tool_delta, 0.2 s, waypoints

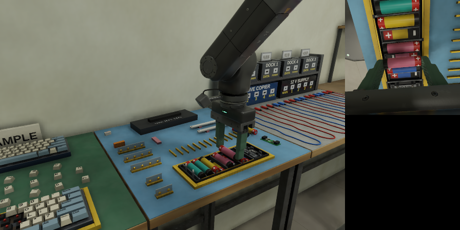R 145 295 553, 0 100 0, -49 0 87, 64. Base. Camera 337, -1 34 94, 100 2 0

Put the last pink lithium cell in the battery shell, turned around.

R500501511500500500494 B500500500
